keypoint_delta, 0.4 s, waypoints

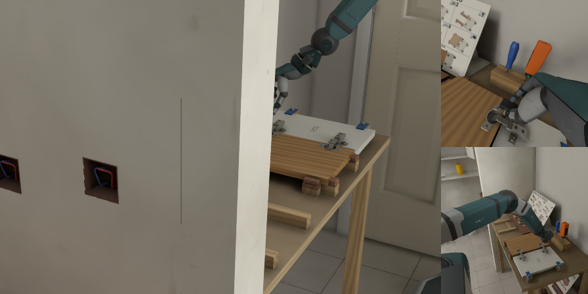R 147 718 1855, -18 92 -35, -89 0 46, 7, tips 18 31 124, 17 62 126, 7 45 62. Base. Camera 825, 1 41 91, 100 -2 0

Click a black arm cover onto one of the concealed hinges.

R507503506493500503506500497t503522492i501480492m500500500
